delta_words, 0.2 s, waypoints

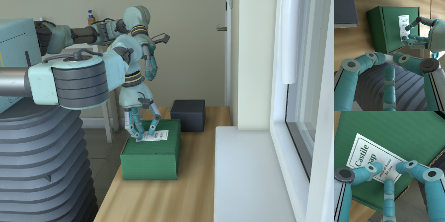R -98 445 890, 12 99 -1, -99 12 10, 25, tips 0 -21 147, 18 10 146, -18 10 146. L -91 340 1090, 12 71 -70, 29 -70 -66, 14, tips 0 15 147, 13 -8 147, -13 -7 147. Base. Camera 1319, -3 40 92, 100 7 0

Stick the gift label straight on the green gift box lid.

R up 22 near 5 tipaway 0 open 1t500499500i499502501m500501501 L right 1t500500500i500500500m500500500 B500500500
